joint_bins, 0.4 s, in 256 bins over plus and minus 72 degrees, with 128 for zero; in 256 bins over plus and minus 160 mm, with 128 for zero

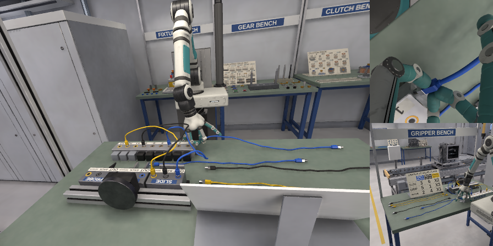R joints 2 19 132 28 32 -23, 445 48 48, 1 24 -97, 100 -6 0, 12, tips 0 -15 133, 92 -30 144, 7 11 131, -6 13 132, -98 -32 141. Torso joints 659. Base. Camera 1152 87 473, -90 -14 -41, -10 99 -11

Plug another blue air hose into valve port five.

130 125 129 127 130 128 0 128 128 128 128 128 128 128 128 128 128 128 128 128 128 128 128 128 128 128
